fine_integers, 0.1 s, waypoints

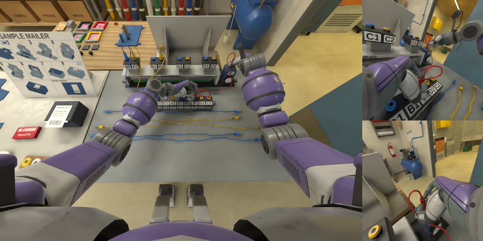R 690 -271 122, 57 39 -72, 58 -82 2, 9, tips 20 30 107, 18 64 108, 7 44 64, -10 42 57. L 513 -78 59, -30 -76 -58, -89 44 -11, 7, tips 21 -32 105, 18 -64 108, 6 -45 64, -10 -42 56. Base. Head 0 63. Camera 118 0 559, 45 0 -89, 0 -100 0
68985,-27065,12159,-26010,-8415,-10587,914,2007,2997,10707,1777,6383,10811,662,4439,6422,-991,4217,5686,51321,-7839,5879,11529,-19776,7283,678,2062,-3248,10535,1769,-6376,10786,621,-4476,6383,-1018,-4245,5642,0,0,0,12,10996

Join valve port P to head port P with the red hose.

69057,-27026,12114,-26019,-8399,-10521,1020,1808,3050,10705,1774,6347,10808,663,4279,7246,-991,4071,6352,51121,-8039,5879,11436,-19699,7352,979,1799,-3139,10642,1771,-6320,10790,621,-4429,7149,-1018,-4048,6458,19,-28,-4,27,10968
